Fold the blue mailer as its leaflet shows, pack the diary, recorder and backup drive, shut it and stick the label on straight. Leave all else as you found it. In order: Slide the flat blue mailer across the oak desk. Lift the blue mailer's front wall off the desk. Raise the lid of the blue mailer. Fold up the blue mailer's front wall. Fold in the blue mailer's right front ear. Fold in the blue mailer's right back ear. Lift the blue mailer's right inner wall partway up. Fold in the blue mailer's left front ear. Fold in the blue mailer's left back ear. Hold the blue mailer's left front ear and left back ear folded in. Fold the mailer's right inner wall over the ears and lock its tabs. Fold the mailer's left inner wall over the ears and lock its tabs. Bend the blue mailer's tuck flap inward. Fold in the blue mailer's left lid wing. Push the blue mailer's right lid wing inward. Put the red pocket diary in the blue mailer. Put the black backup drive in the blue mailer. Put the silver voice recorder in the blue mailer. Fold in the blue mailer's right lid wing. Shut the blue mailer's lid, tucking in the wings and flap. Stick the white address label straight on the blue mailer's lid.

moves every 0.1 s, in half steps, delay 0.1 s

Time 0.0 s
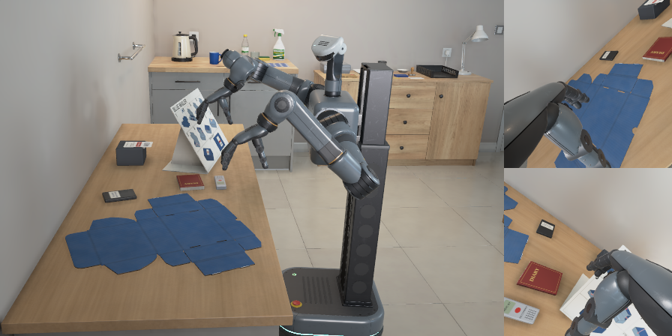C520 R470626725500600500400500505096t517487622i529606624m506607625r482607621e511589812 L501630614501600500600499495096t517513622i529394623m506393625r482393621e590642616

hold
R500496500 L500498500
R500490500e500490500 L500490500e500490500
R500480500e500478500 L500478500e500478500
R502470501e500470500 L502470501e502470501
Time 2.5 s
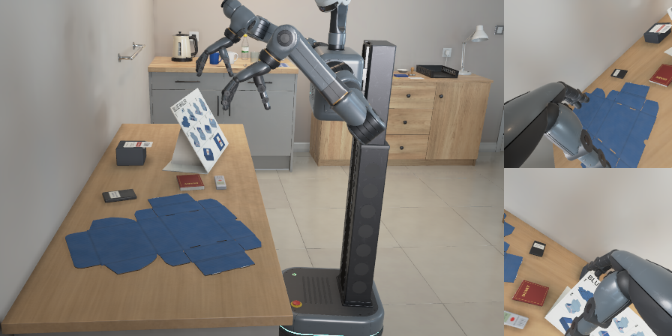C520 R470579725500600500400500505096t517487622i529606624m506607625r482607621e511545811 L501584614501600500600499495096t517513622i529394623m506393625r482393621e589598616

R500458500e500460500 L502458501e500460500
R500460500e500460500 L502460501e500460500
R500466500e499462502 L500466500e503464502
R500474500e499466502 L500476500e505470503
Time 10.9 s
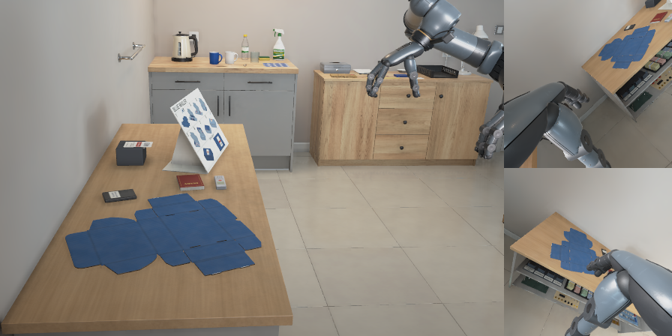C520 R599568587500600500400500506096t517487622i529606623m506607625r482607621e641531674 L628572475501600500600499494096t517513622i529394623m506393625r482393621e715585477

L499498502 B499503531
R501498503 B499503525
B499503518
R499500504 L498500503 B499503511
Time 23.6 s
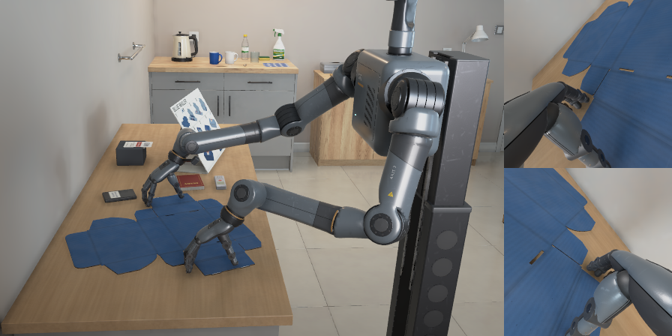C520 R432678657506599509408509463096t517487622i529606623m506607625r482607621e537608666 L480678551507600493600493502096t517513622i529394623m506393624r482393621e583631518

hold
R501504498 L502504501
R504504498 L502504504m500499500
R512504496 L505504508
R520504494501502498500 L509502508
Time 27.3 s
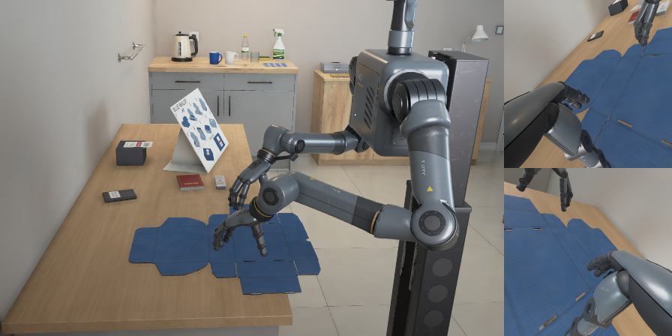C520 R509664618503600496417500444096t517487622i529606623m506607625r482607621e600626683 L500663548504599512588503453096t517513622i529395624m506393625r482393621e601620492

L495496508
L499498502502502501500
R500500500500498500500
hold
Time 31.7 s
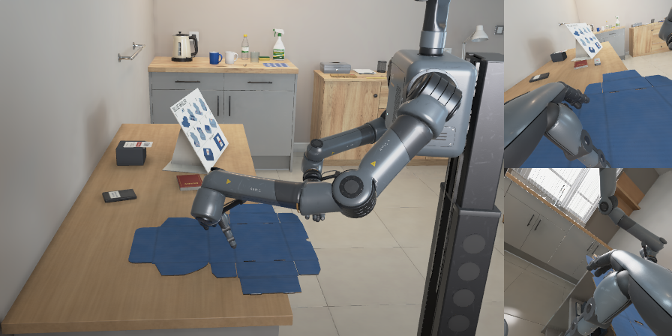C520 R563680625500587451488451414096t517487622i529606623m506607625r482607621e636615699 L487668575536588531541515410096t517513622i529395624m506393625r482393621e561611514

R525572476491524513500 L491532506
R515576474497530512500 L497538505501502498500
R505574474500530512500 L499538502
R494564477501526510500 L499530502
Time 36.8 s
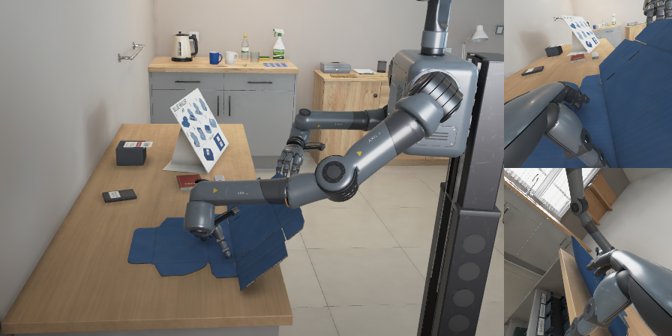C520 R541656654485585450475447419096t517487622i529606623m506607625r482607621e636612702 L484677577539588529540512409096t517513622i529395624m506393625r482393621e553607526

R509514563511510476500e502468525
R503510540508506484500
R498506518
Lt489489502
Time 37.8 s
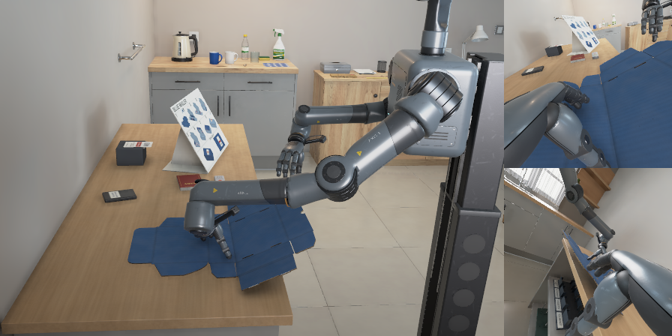C520 R544659667495590456463458417096t517487622i529606623m506607625r482607621e637606707 L484677577539588529540512409096t517513622i529395624m506393625r482393621e553607526

hold
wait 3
Lt490489502
R491498496499504497500t500505502i499490502m500495500r501494500 L502516497
R483494493502508494500t500511502m500489500r501489500 L500508493
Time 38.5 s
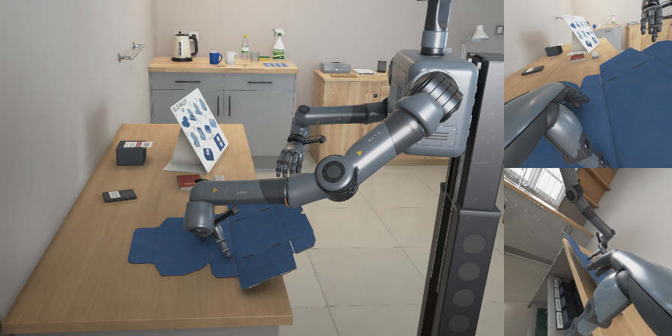C520 R544659667495590456463458417096t517487622i529606623m506607625r482607621e636606707 L484677577539588528540512409096t517513622i529395624m506393625r482393621e553607526

R472484489502512489500t500512501i499492501m500488500r501488500 L497490486509500504500t490489502
R462474482503520485500t500511501i500495500m500490500r500495500 L491468477507498504500
R452466478505526482500t500507500i500496500m500495500r500495500 L491454463506492502500t496496501
R448462473506528480500t500499500i500501500m500501500 L496452440504482501500t507507499
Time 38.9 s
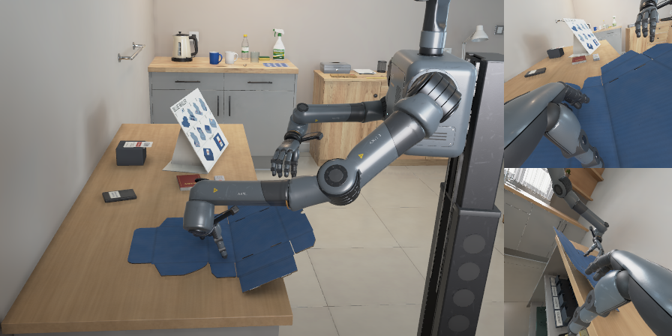C520 R538656665497591458452462421078t517499625i528595625m506594625r483595621e635605708 L483674574538588530540514409093t508503623i529395624m506393625r482393621e555608522

R447462472506528480500t499500500i500495500m500497500 L502458420503474499500t509510499
R442466472505530482500t500498499i500498500m500499500 L503464408502468497500e555504419
R436480470504532483500t500499499 L502470406502464497500t504505499e556500425
R428500467503534485500t500499499 L503474408502464497500
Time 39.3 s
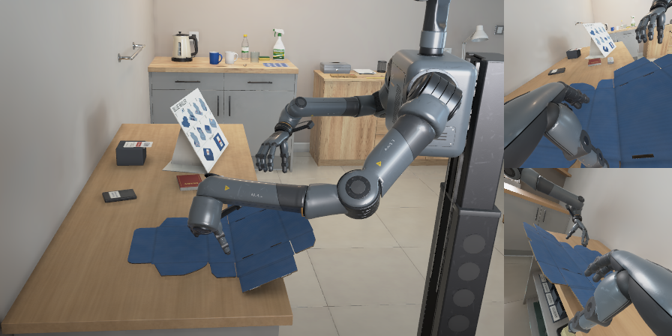C520 R527649659503593462431475432073t517501625i528591625m506591625r483592621e626601712 L483665559532587538556515419096t515510622i529395624m506393625r482393621e564610507

R424516467503534488500t500499500i500499500m500499500 L495478416503464495500
R420530465501534491500t500512501i500493500m500496500 L487490425503464495500
R420536462500536493500t500500499i500500499m500500499 L476506434504464493500
R421540463502536494500t500502500i500499500m500499500 L463522443507464493500
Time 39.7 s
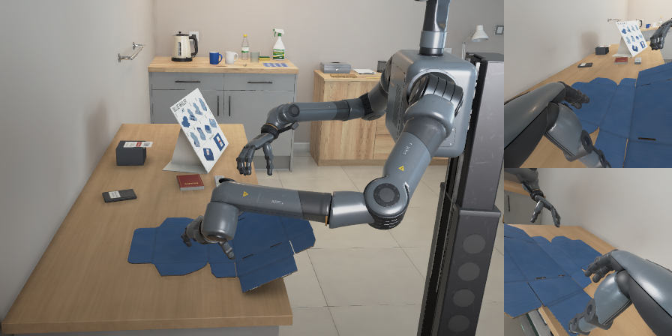C520 R510651652503593463414484451071t517502624i527589625m506590625r483592621e614605708 L481660541523585547577514437096t517513622i529395624m506393625r482393621e575609496

R439544469502530494500t500496499i500504500m500502500 L458530451507466493500
R464548479502524497500 L458534458507468493500
R494552491501518498500 L466526468506474494500
R519558500501510498500 L477516480502482497500
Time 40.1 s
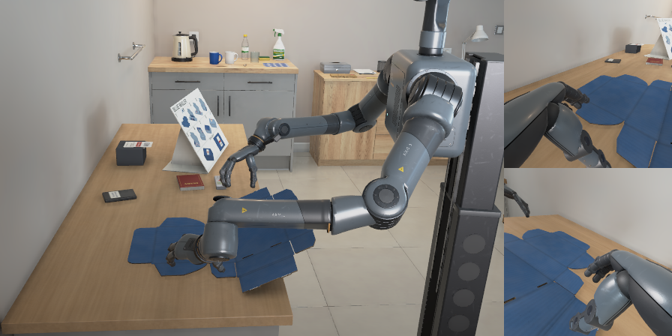C520 R498659646501593464405489470071t517503624i528590625m506590625r483592621e605614699 L474665531515582555590512457096t517513622i529395624m506393625r482393621e573610498

R528562504502506497500 L488508490501490498500
R524562504503504492500
R516560501503502492500
R510554499502500494500
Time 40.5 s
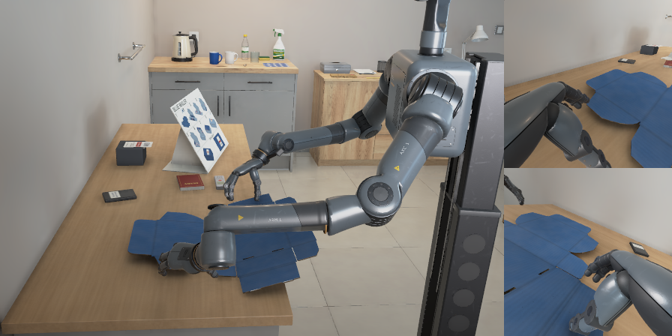C520 R501671646500594465403491477072t517502624i528591625m506591624r483592621e609618695 L469668527511580559594511468096t517513622i529395624m506393625r482393621e571610500

R507542500502500494500
R506532502
R506534502
hold
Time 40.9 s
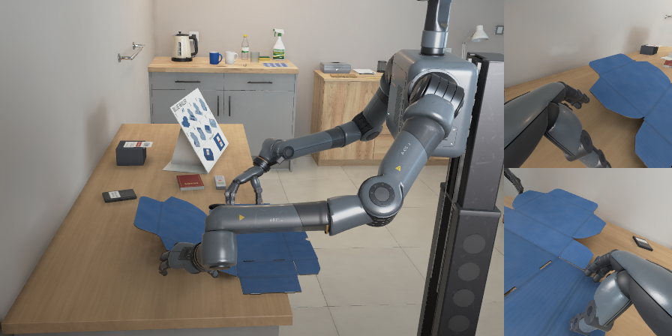C520 R502678646502594466403494477072t517502624i528591625m506591624r483592620e608619694 L469668527510580559594511468096t517513622i529395624m506393625r482393621e571609500

hold
Rr500500502
hold
hold
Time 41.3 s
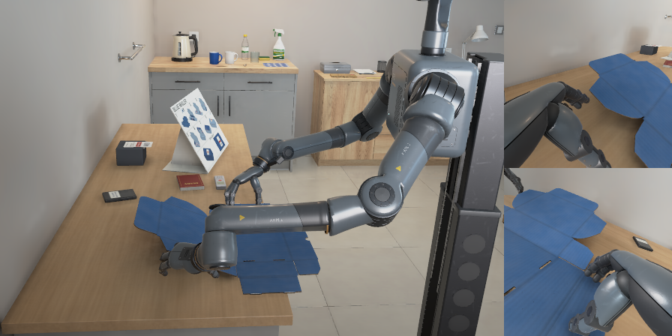C520 R502678646501594467403493477073t517501623i528591625m506591624r483591620e608619694 L469668527510580559594511468096t517513622i529395624m506393625r482393621e571610500

hold
Rt499501500 L492506502
Rr500501501 L489506502
hold
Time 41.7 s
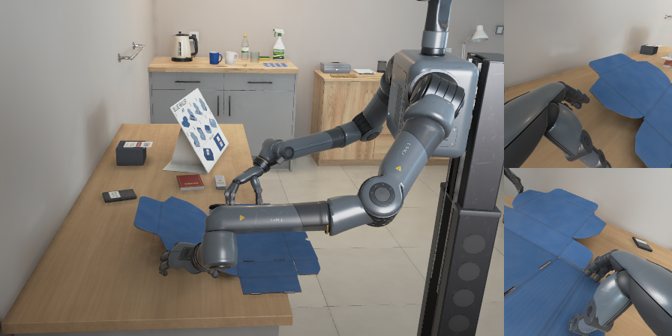C520 R502678646501594467403493477073t517501623i528591625m506591624r483591621e608619694 L469668527510580559594511468096t517513622i529395624m506393625r482393621e570610500

hold
Rt499502501r500501502 L495504504
L495510508
Rr500502502 L495518518
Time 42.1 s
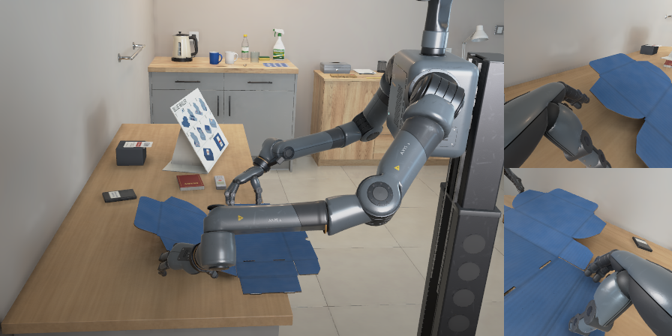C520 R502678646501594467403493477073t517502624i528591625m506591624r483591621e608619694 L469668527510580559594511468096t517513622i529395624m506393625r482393621e570609501

Rr500502501 L493522533503500499500
Rt499500500r500501500 L492520549504502501500
Rt500503500i500497500m500499500 L499500557506508502500
Rt500508500i500495500m500498500 L509480556508514503500
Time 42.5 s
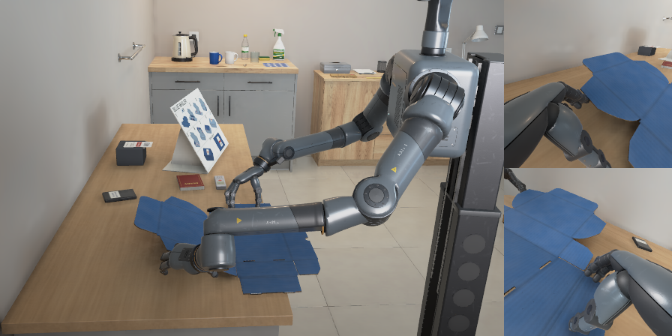C520 R502678646501594467403493477072t517502624i528591625m506591624r483591621e608619694 L469671533511579560594512468096t517513622i529395624m506393625r482393621e569611504

Rt500511500i500494500m500497500 L521460548508522505500
Rt500509500i500497500m500498500 L531448540509528508500e515498481
Rt500507500i500501500m500501500 L530454527503530509500i500498499
Rt500504500i500503500 L527464518501532510500i500497499
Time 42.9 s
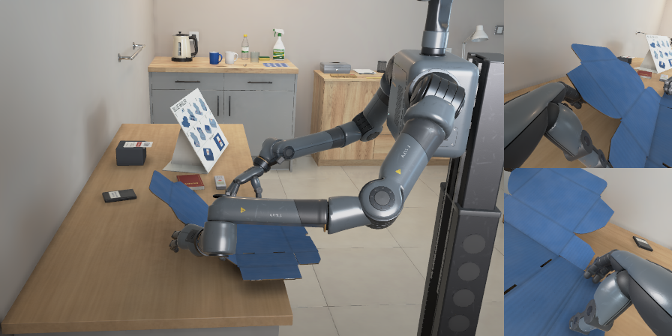C520 R502678646502594467403494477067t517503624i527585625m506589625r483593620e608619694 L475662544517576563586520453096t517513622i529395624m506393625r482393621e572612502

Rt500503500i500503500 L524472511497534512500
Rt500502500i500502500 L521474509494534513500
Ri500502500m500501500 L520476510493534514500
Rt500502500 L520476510493532514500
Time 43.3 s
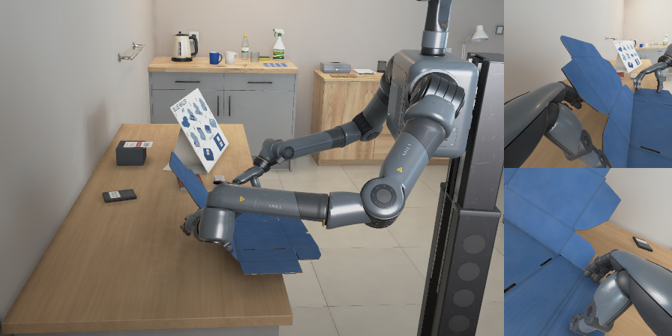C520 R502678646501594467403493477070t517502623i527589625m506590624r483592620e608619694 L481655546524580555569526433096t517513622i529393623m506393625r482393621e572610500

L518480512490530515500
Rt500501501i500501500 L517486514488528518500
L516490515487528520500
L515494517486526522500i500501500
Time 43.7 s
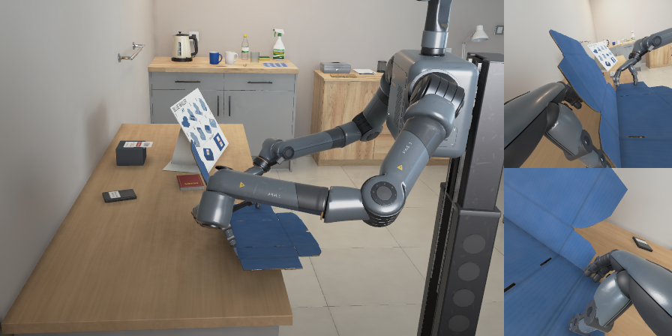C520 R502678646501594467403493477072t517502623i528590625m506591624r483591620e608619694 L487650547524587544549529418096t517513622i529392623m506393625r482393621e571609498

Rt500501500 L517494518486526522500
Rt500502500 L518494519486526522500
Rt500505500i500499500 L521494523486524522500
Rt500504500 L527496528483522522500i500501501
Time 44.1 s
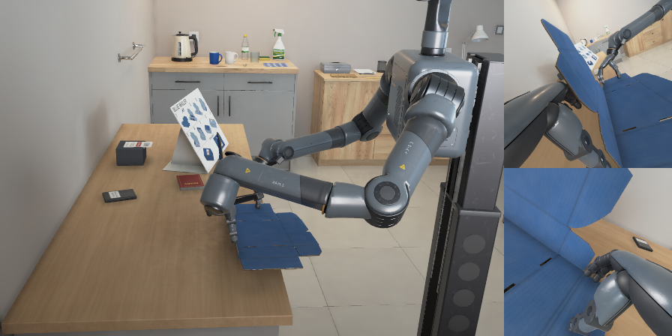C520 R502678646501594467403493477072t517502624i528590625m506591624r483591620e608619694 L491649550515594531527526407096t517513622i529395623m506393625r482393621e573608496

Rt500503500 L539498532479518522500i500499500
L550500537477514521500
Rt500502500i500501500 L557510537476512515500
L561520535476512511500
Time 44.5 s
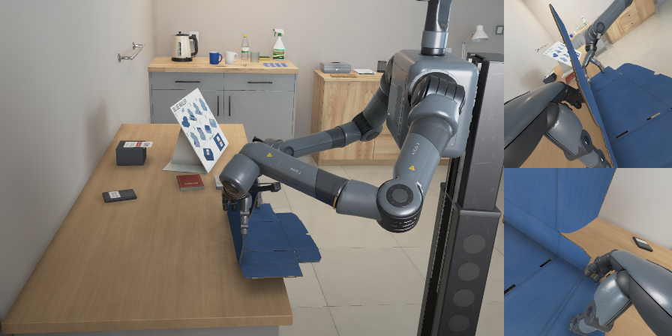C520 R502678646501594467403493477072t517502623i527589625m506591624r483592620e608619694 L501648556502599514512514402096t517513622i529395624m506393625r482393621e579608492

L560532529481510504500i500498499
L553542521486506500500
Rt500501501 L540542512491502499500e524502489
L529538507
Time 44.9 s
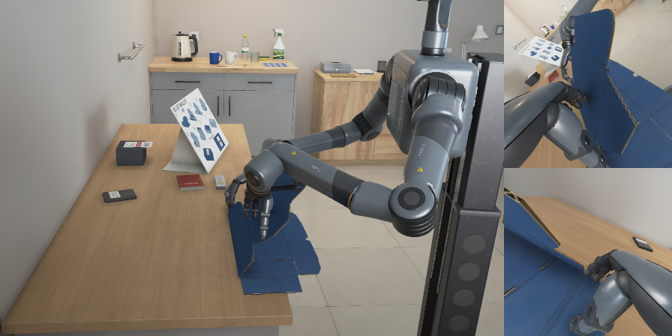C520 R502678646501594467403493477072t517502623i528590625m506591624r483592620e608619694 L512654560499600502507502400096t517513622i529394623m506393625r482393621e586609489

L514526504
Rt500501500 L505516503
L498508503498502499500i500501500
Rt500503500i500499500 Li500503501
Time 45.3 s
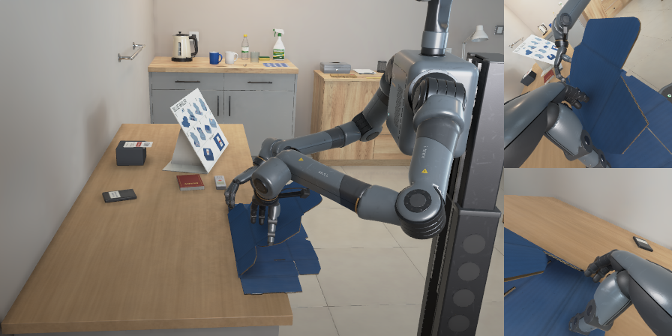C520 R502678646502594467403493477072t517502624i528590625m506591624r483591620e608619694 L517659561499600501507501400096t517513622i529393623m506393625r482393621e589609487

Li500505501
Rt500502500
Ri500501500 Li499506502
Rt500501500 Li499507502
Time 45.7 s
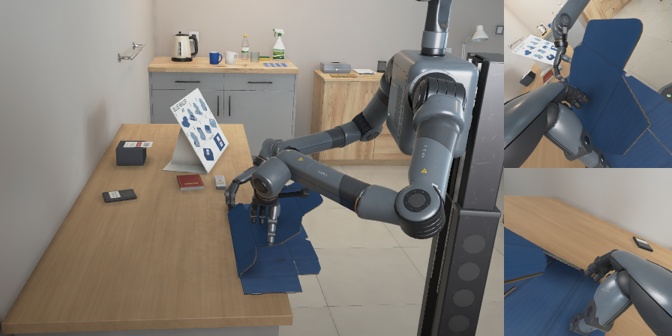C520 R502678646501594467403493477071t517502623i527590625m506591624r483592620e608619694 L517659561499600501506501400096t517513622i529395623m506393625r482393621e589609488

Li499509503
Li499509502
Li499508502
hold
